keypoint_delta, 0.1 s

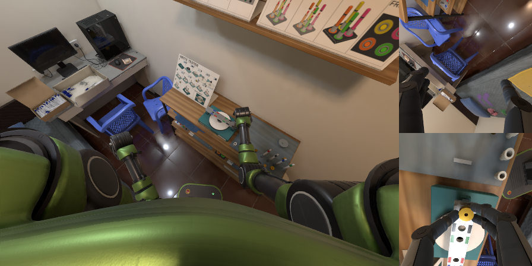R 265 854 492, -3 100 -2, -41 -3 -91, 19, tips 0 -19 145, 12 17 146, -12 18 146. L -435 766 268, -35 82 45, -13 44 -89, 126, tips 0 75 145, 12 -74 147, -12 -74 147. Base. Camera 981, 0 90 44, 100 0 0

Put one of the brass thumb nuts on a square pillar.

R500502500493499486506500514t500506498i500496499m500492498 L500500500500500500500500500i500500500m500500500 B500500500
